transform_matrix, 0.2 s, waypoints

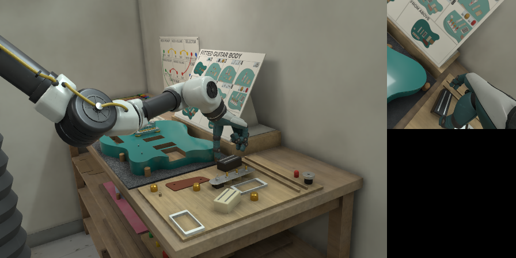R 512 -549 902, 0 0 -100, 87 -49 0, 75, tips 15 2 124, 23 92 126, 6 92 125, -10 40 66, -22 39 60. Base. Camera -400 -835 1272, 88 38 -30, 38 -92 -7
matrix: 0.488 0.873 -0.002 0.512 0.873 -0.488 0.001 -0.549 0.000 -0.002 -1.000 0.902; gripper: 0.075; thumb: 0.015 0.002 0.124; index: 0.023 0.092 0.126; middle: 0.006 0.092 0.125; ring: -0.010 0.040 0.066; little: -0.022 0.039 0.060
base: 0.000 0.000 0.000

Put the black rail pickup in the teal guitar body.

matrix: 0.488 0.873 0.004 0.514 0.873 -0.488 -0.004 -0.548 -0.001 0.005 -1.000 0.890; little: -0.021 0.039 0.060
